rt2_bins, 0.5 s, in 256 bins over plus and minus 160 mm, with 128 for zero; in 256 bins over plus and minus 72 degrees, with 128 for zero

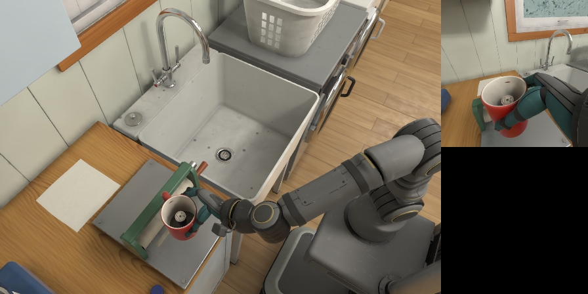R 463 340 183, 50 57 -65, 77 -64 3, 70, tips 12 -3 105, 18 81 106, 3 79 105. Camera 243 532 875, 30 -47 -83, -84 -54 0

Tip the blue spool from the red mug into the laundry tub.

0 135 35 137 119 122 110 79 129 127 128 128 128 128 128 128 128
